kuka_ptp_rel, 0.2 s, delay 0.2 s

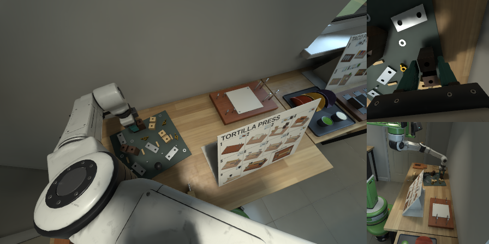R joints -62 75 107 48 -90 -67 94, 830 335 63, 0 1 -100, 99 13 0, 42. Torso joints 578. Base. Head -17 63. Camera 503 177 619, 43 -13 -89, -29 -96 0

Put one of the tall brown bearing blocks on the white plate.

GRIP(24.7)
